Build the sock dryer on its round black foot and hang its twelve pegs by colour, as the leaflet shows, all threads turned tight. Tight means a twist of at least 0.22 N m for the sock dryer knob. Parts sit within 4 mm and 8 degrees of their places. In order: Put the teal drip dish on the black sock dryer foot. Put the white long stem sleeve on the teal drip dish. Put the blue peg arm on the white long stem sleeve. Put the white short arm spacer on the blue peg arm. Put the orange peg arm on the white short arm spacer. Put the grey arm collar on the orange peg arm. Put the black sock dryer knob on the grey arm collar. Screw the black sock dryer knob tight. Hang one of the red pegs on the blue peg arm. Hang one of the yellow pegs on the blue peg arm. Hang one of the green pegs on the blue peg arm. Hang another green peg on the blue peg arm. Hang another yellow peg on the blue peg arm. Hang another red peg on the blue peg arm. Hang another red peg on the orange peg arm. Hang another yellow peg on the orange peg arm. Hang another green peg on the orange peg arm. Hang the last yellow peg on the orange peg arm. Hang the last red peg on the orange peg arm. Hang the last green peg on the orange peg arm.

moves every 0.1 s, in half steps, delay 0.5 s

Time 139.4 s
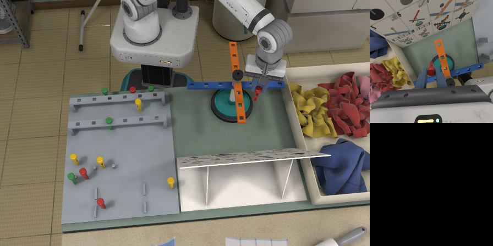C559 R558738423500600498402500518021e495671492

R537522539
R516522520502496500500
R504514506
hold
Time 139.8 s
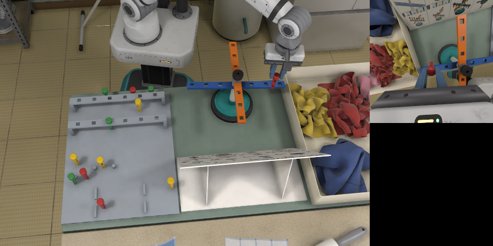C559 R572741437501600498400501507021e502672498

hold
hold
hold
hold
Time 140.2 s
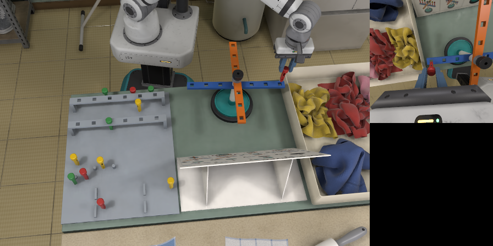C559 R583747448501600498400501499021e506674501

hold
R500510500498500498500
R500520498
R498526500
R498528500
R500536500
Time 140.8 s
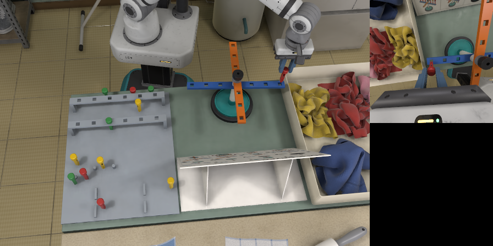C559 R583747449501600499400501498021e507674500

R500542500
R500550500
R500548500
R500538502
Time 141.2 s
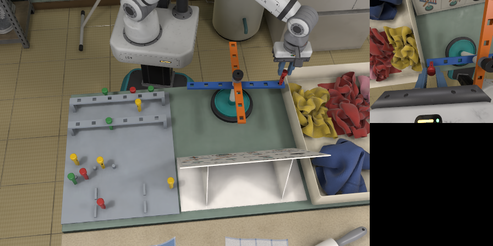C559 R583751448501600498400501498021e507674500

R500524502
R500510500
hold
R500500500
